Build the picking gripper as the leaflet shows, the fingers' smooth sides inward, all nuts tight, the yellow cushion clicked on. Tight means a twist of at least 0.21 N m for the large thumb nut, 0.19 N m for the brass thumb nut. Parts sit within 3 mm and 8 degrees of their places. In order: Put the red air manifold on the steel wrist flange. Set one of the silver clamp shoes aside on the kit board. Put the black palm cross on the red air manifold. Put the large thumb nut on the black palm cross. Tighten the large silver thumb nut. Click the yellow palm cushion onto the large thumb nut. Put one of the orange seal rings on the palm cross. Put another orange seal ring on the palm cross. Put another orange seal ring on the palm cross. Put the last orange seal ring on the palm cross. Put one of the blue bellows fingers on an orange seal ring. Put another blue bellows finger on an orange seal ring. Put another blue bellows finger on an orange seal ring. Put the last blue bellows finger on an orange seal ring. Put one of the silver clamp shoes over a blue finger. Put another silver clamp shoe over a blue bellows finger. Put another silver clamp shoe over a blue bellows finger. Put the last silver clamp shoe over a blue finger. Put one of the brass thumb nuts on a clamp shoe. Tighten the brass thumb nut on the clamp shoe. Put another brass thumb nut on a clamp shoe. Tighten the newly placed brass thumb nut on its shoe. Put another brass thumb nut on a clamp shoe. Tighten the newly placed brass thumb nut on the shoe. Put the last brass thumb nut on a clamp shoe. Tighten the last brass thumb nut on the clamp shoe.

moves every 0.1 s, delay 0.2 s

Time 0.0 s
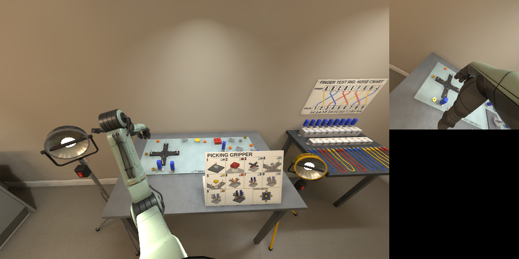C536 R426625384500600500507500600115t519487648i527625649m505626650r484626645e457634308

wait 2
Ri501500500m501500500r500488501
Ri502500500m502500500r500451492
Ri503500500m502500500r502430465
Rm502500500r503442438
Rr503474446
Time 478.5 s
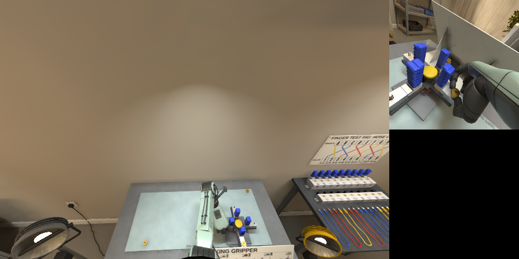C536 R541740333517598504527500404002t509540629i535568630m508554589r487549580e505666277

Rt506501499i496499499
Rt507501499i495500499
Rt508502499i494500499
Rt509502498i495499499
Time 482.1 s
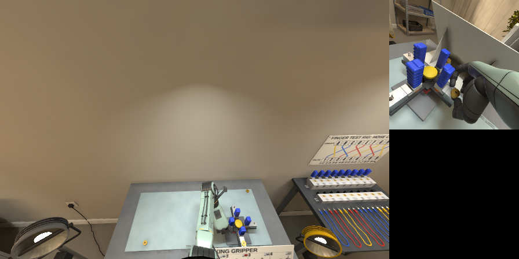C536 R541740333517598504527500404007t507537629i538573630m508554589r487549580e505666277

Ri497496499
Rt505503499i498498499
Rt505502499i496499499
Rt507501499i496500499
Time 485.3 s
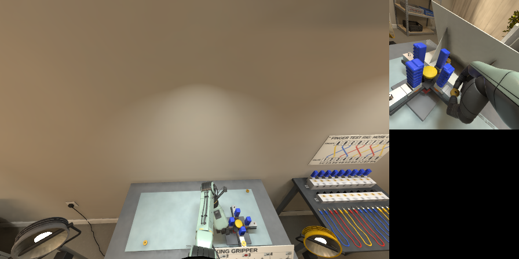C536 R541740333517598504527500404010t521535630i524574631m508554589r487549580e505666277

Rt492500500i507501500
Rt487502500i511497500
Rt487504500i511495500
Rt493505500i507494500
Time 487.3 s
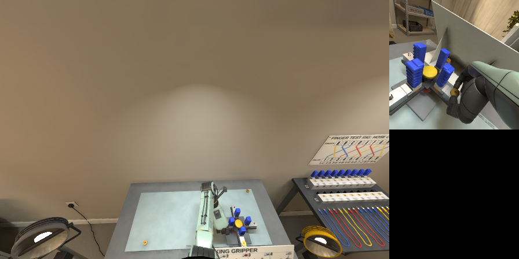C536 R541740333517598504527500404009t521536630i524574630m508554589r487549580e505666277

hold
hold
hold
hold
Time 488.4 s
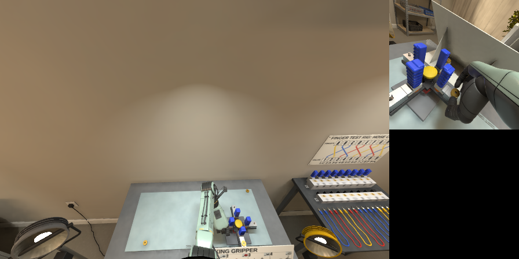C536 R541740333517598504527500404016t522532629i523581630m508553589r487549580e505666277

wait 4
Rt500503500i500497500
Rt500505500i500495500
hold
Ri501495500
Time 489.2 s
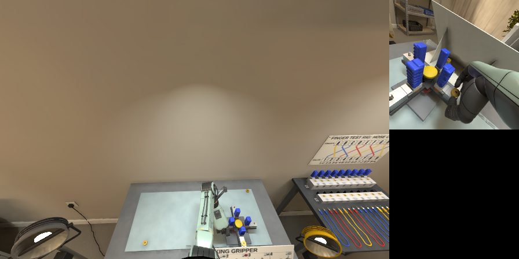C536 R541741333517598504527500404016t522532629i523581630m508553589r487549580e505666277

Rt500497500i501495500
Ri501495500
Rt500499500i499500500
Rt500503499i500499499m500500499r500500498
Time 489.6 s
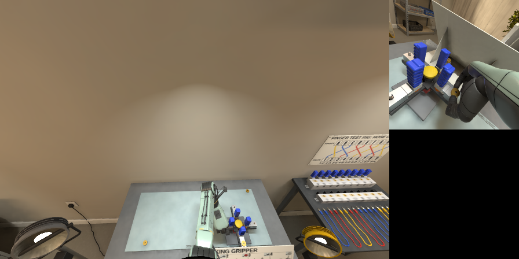C536 R541741333517598504527500404010t522534629i524575631m508553589r487549580e505666277

Rt500504499m500500496r500500496
Rt500504499i500497499
Rm500500496r500500497
Rm500500496r500500497
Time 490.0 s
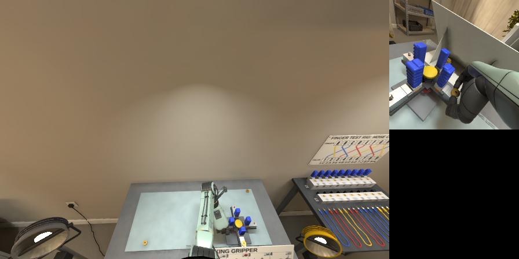C536 R541741333517598505527500404010t522535629i524574630m508553588r487549578e505666277

Rm500500496r500500497
Rm500500497r500501497
hold
hold
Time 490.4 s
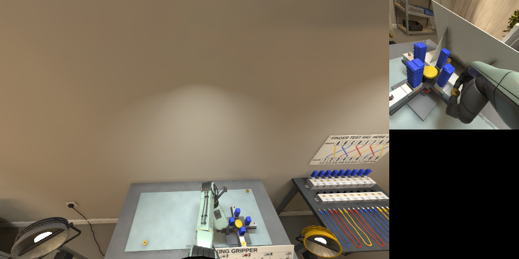C536 R541741334517598504527500404009t522535629i524574630m508553582r487549573e505666277

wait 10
Ri500499499m500500501r500500501
Rt500498500i500504500m500500503r500500503
Rt499497500i501505500m500500504
Rt495498500i506503500m500500504r500499503
Rt489501500i510499500r500499503
Rt487504500i512495500m500500502
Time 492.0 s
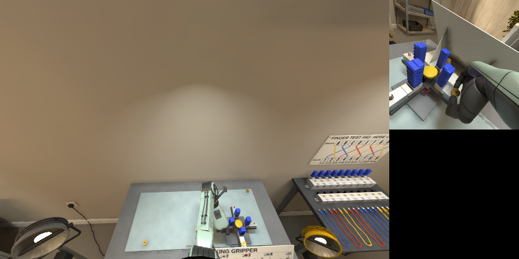C536 R541741333517598504527500404012t522534629i524577630m508553583r487550574e505666277

Rt490505500i508494500m500500502r500500502
Rt496505500i503494500
Rt502506499i498494499r500500501
Rt504506499i496494499m500501501r500500501
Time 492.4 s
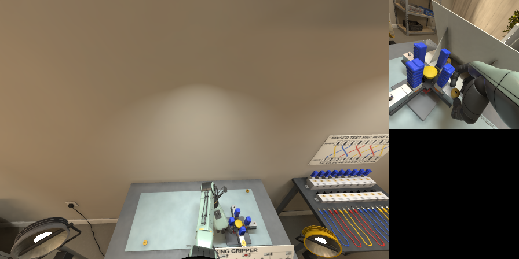C536 R541741333517599504527500404008t508536629i537574631m508553587r487549577e505666277

Rt505505499
Rt505503499m500500501
Rt505502499i497499499r500500501
Rt507502499i496499499m500500501
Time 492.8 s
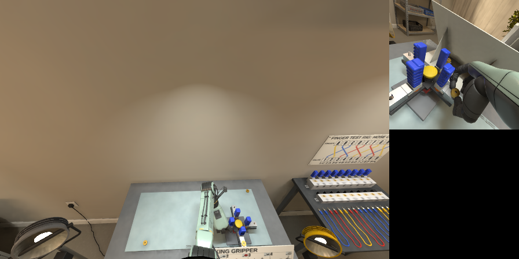C536 R541741333517598504527500404001t509540629i535568630m508554588r487549578e506666277

Rt508501499i495500499
Rt508502498i494500498
Rt508503498i494499498
Rt508503498i495498499
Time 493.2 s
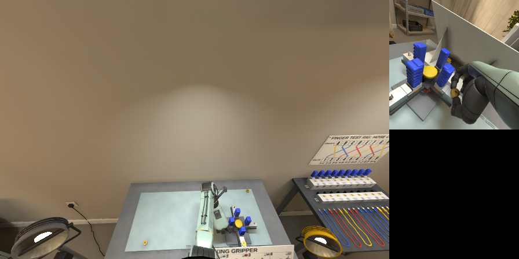C536 R541741333517598504527500404005t513538630i532570631m508553589r487549579e505666277

hold
Rt504499499i498501500
Rt502498499i499504500
Rt501498499i500505500
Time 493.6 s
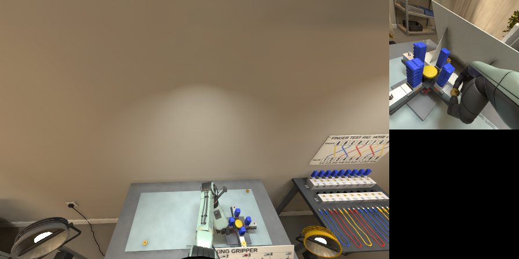C536 R541741333517598504527500404008t520536630i525573631m508554589r487549579e505666277

Rt498499499i504503500
Rt492500500i509500500
Rt488502500i512496500
Rt488504500i510495500
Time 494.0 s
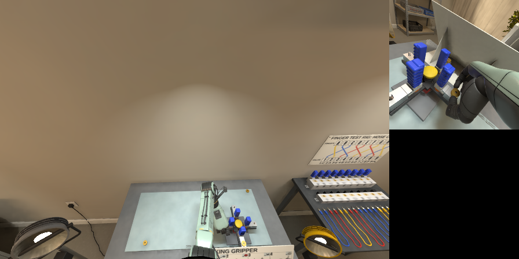C536 R541741333517598504527500404013t521533629i525578631m508554589r487549579e505666277

Rt493505500i504495500
Rt500506499i500494499
Rt504507499i497493499
Rt505505499i496495499
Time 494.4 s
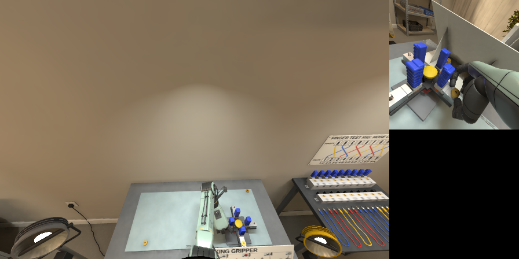C536 R541741333517598504527500404007t507537629i538573631m508554589r487549579e505666277

hold
Rt505503499i497499499
Rt506502499i497499499
Rt507502499i495499499
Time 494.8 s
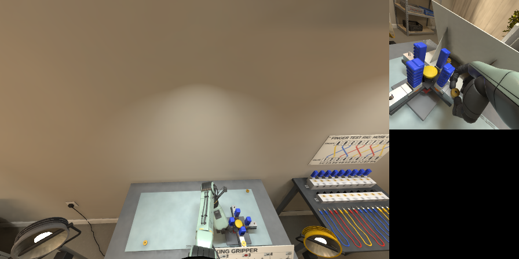C536 R541741333517598504527500404002t509540629i535568631m508554589r487549579e506666277

Rt508502498i495499498
Rt509502498i495499498
Rt508503498i495499499
Rt507503498i496498499
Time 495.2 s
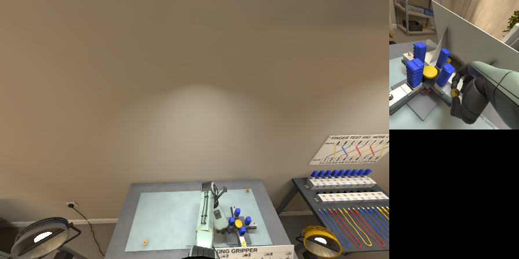C536 R541741333517598504527500404006t514537630i530571631m508554589r487549579e505666277

Rt504499499i497501500
Rt503499499i499503500
Rt502498499i500505500
Rt500498499i502504500
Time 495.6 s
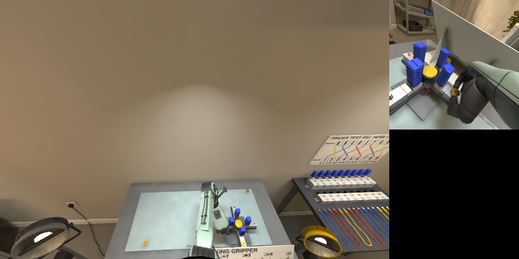C536 R541741333517598504527500404009t520535630i524573630m508554589r487549579e505666277

Rt494499499i506501500
Rt488501500i510497500
Rt487504500i512495500
Rt491505500i507495500
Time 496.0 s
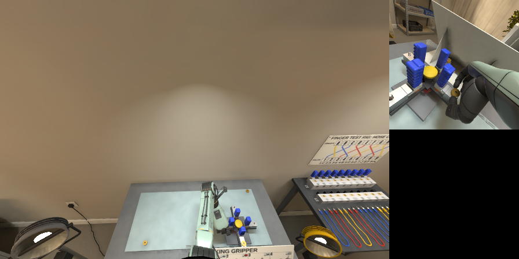C536 R541741333517598504527500404013t520533629i527578631m508554589r487549579e505666277

Rt498506500i502494500
Rt502506499i497494499
Rt504506499i496494498
Rt505504499i497496499
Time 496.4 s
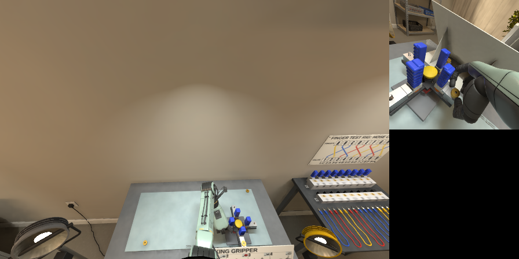C536 R541741333517598504527500404005t507538629i538572631m508554589r487549579e505666277

Ri498498499
Rt506502499i497499499
Rt507502499i496499499
Rt508501499i495500499
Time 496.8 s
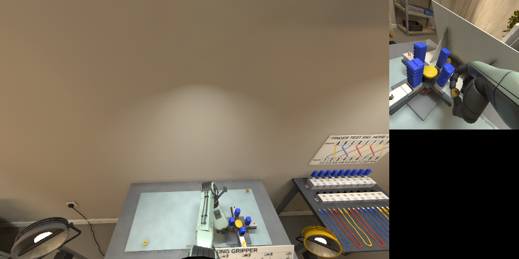C536 R541741333517598504527500404002t510540629i535568630m508554589r487549579e506666277

Rt508502498i494499498
Rt508503498i494499498
Rt507503498i495498499
Rt506503498
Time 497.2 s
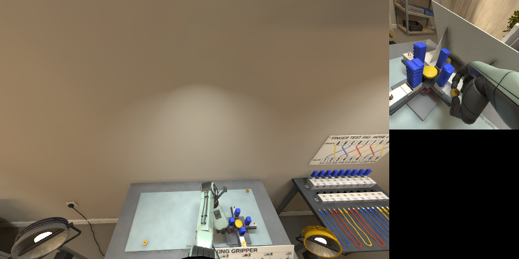C536 R541741333517598504527500404006t515537630i530572631m508554589r487549579e506666277

Rt503499499i498502500
Rt503498499i500505500
Rt501498499
Rt496499499i504503500
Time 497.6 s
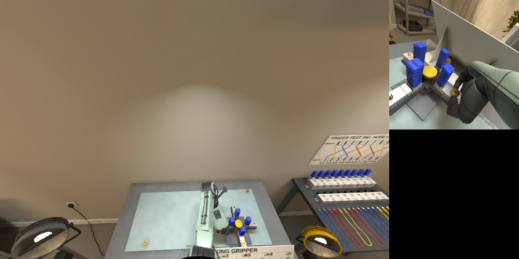C536 R541741333517598504527500404009t521535630i524573630m508554589r487549579e505666277

Rt490501500i509499500
Rt487503500i512495500
Rt489504500i510494500
Rt495505500i504494500
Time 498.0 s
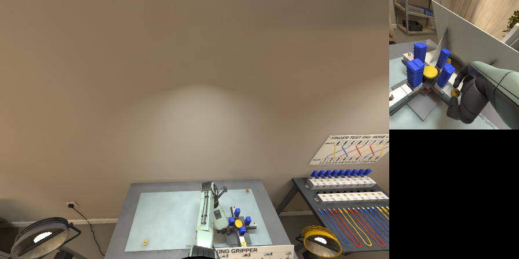C536 R541741333517598504527500404013t517534629i529578630m508554589r487549579e505666277

Rt501506499i499494499
Rt504506499i496494499
Rt505505499
Rt505503499i497498499
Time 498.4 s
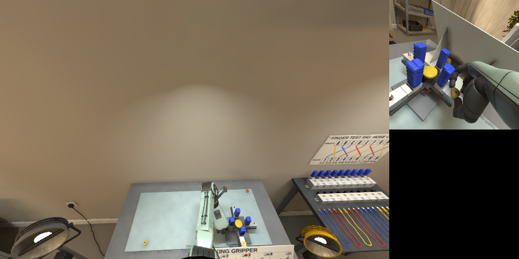C536 R541741333517598504527500404004t507539629i537570630m508554589r487549579e505666277

Rt505502499i497499499
Rt506502499i496499499
Rt507502499i495499499
Rt508502498i495500498
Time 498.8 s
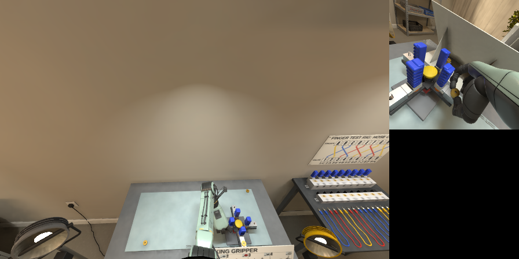C536 R541741333517598504527500404003t510539629i534569630m508554589r487549579e506666277

Rt509502498i495499498
Rt508503498i495498499
Rt507503498
Rt504499499i497501500
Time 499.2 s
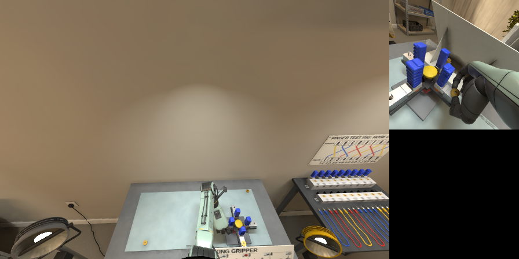C536 R541741333517598504527500404007t516537630i528572630m508554589r487549579e506666277

Rt503498499i499504500
Rt502498499i500505500
Rt499499499i503504500
Rt492500500i507500500
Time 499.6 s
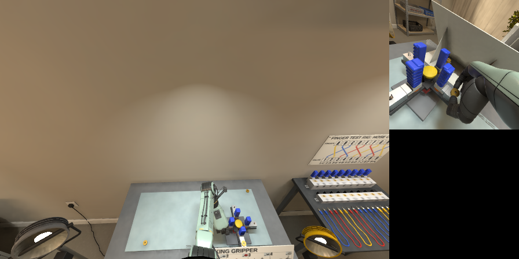C536 R541741333517598504527500404010t521535630i524575630m508554589r487549579e505666277

Rt487502500i511497500
Rt487504500i511494500
Rt492505500i506495500
Rt499505499i501494499
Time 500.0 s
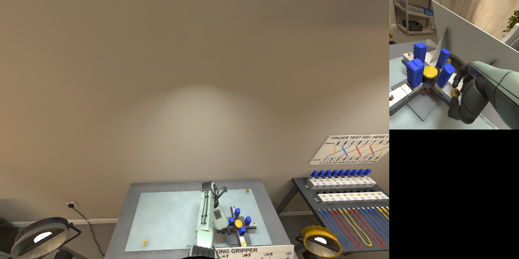C536 R541741333517598504527500404012t514534629i531577631m508554589r487549579e505666277

Rt504506499i497494499
Rt505506499i496494499
Rt505504499i497497499
Rt505503499i497498499
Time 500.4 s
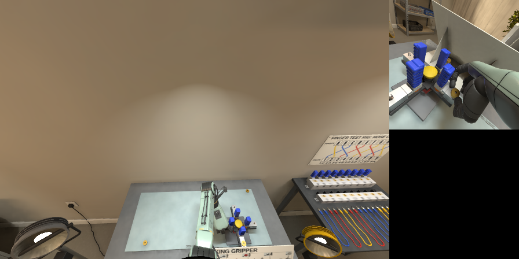C536 R541741333517599504527500404003t508540629i536569630m508554589r487549579e505666277

Rt506502499i497499499
Rt507502499i496499499
Rt508502499i495500499
Rt508502498i494499498
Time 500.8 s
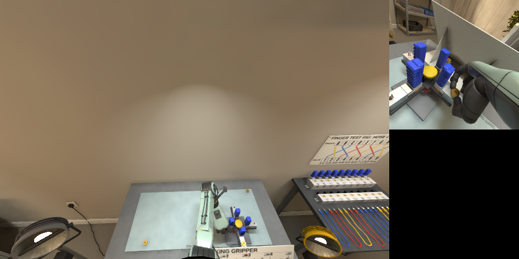C536 R541741333517598504527500404003t510539629i534569631m508554589r487549579e505666277

Rt508503498i494499498
Rt508503498
Ri498497499
Rt503499499i499502501
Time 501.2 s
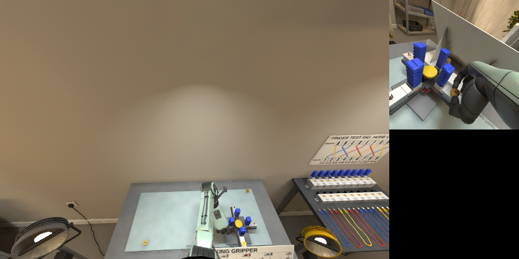C536 R541741333517598504527500404007t517537630i527573630m508554589r487549579e506666277

Rt502498499i499505501
Rt500498499i501505500
Rt495499499i505502499
Rt489501500i510498500
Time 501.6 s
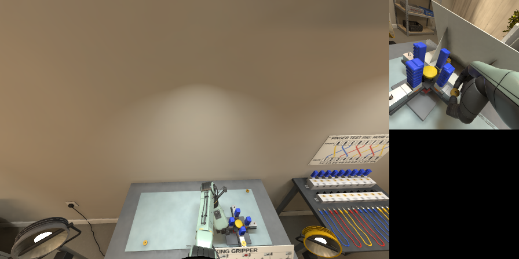C536 R541741333517598504527500404011t522535630i524575631m508554589r487549579e506666277

Rt487503500i512495500
Rt490504500i508494500
Rt497505500i503495500
Rt502506499i498494499
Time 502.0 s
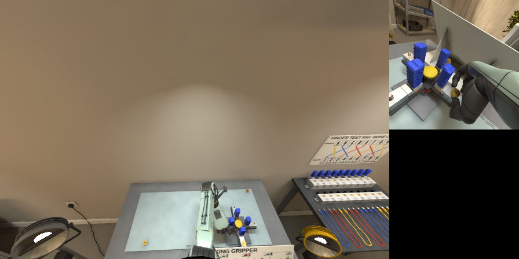C536 R541741333517598504527500404011t511535629i534575631m508554589r487549579e505666277

Rt504507499i496494499
Rt505505499
Rt505503499
Rt505502499i497499499
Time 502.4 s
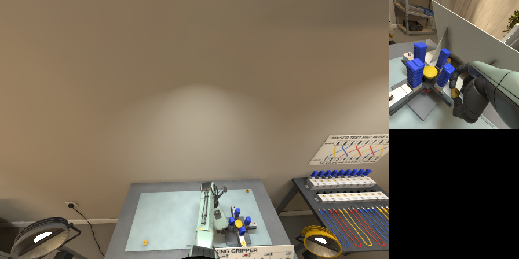C536 R541741333517598504527500404002t508540629i535568630m508554589r487549579e505666277

Rt507502499i496499499
Rt508502499i495500499
Rt508502498i494500498
Rt508503498i494499498
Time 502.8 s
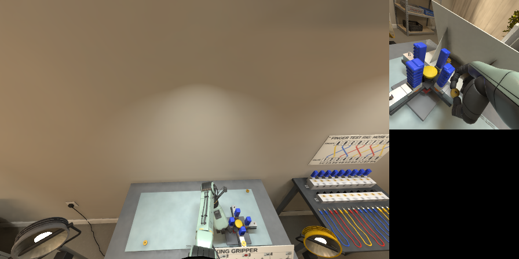C536 R541741333517598504527500404004t511538629i533570631m508554589r487549579e505666277

Rt507503498i495498499
Rt506503498
Rt504499499i499501500
Rt503498499i500504500
